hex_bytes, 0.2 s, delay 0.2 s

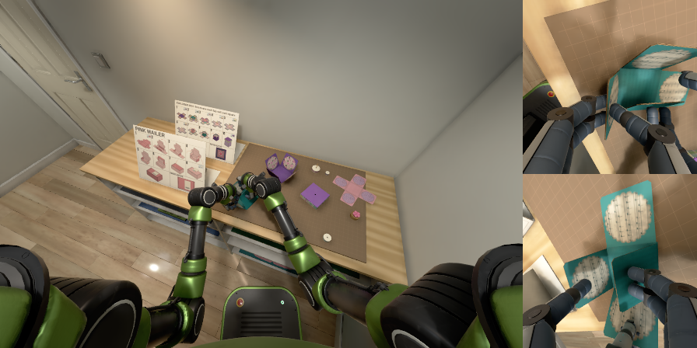R -82 723 470, -28 92 27, 65 39 -65, 45, tips 0 -32 146, 12 31 146, -12 30 147. L -125 731 400, 15 97 17, 66 -23 72, 0, tips 0 7 145, 12 -7 147, -12 -7 146. Base. Head 0 52. Camera 807, 0 79 62, 100 0 0

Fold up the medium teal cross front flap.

8027FE88282E7F0815A4C800800800800800800800800800800800800800800800FFF800800800800800800800800800800800800800800
